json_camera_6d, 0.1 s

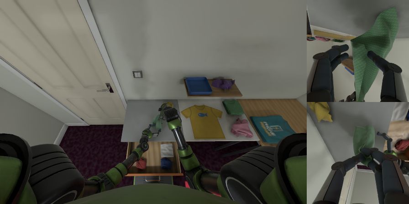R 63 104 840, -17 41 89, 1 91 -42, 0, tips 0 9 139, 12 16 143, -12 11 149. L 34 242 946, 72 -26 65, -63 -64 44, 44, tips 0 31 145, 12 -30 147, -12 -30 147. Base. Head 0 55. Camera 1816, 0 -57 -82
{"right": {"position": [0.063, 0.104, 0.840], "rotation": [0.985, 0.063, 0.163, 0.011, 0.910, -0.415], "gripper": 0.000, "thumb": [0.000, 0.009, 0.139], "index": [0.012, 0.016, 0.143], "middle": [-0.012, 0.011, 0.149]}, "left": {"position": [0.034, 0.242, 0.946], "rotation": [-0.298, 0.727, 0.618, -0.631, -0.636, 0.444], "gripper": 0.044, "thumb": [0.000, 0.031, 0.145], "index": [0.012, -0.030, 0.147], "middle": [-0.012, -0.030, 0.147]}, "base": [0.000, 0.000, 0.000], "head": [-0.001, 0.959]}

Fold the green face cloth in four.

{"right": {"position": [0.063, 0.104, 0.839], "rotation": [0.985, 0.063, 0.164, 0.011, 0.910, -0.415], "gripper": 0.000, "thumb": [0.000, 0.026, 0.127], "index": [0.012, 0.006, 0.139], "middle": [-0.012, -0.021, 0.132]}, "left": {"position": [0.045, 0.246, 0.943], "rotation": [-0.300, 0.727, 0.617, -0.628, -0.638, 0.446], "gripper": 0.044, "thumb": [0.000, 0.031, 0.145], "index": [0.012, -0.030, 0.147], "middle": [-0.012, -0.030, 0.147]}, "base": [0.000, 0.000, 0.000], "head": [-0.002, 0.959]}
